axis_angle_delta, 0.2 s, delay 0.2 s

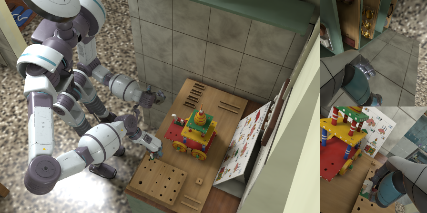R 520 -254 986, 1 0 -100, 99 -16 1, 7, tips 21 43 153, 33 70 155, 9 71 154. L 332 275 712, -44 83 -34, -71 -9 70, 56, tips 22 -19 153, 30 -96 155, 6 -96 154. Base. Camera 834 -949 2585, -19 50 -84, 95 31 -3

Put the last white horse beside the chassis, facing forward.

right position: 0.9 2.5 0.3; rotation: 0.03 -0.02 1.00 30.5; gripper: 0.0; thumb: 0.2 1.5 -0.5; index: -0.2 -0.9 -0.3; middle: -0.1 -0.6 -0.3
left position: 0.0 0.0 -0.1; rotation: 0.02 1.00 -0.04 0.1; thumb: 0.0 0.0 0.0; index: 0.0 0.0 0.0; middle: 0.0 0.0 0.0
base: 0.0 0.0 0.0
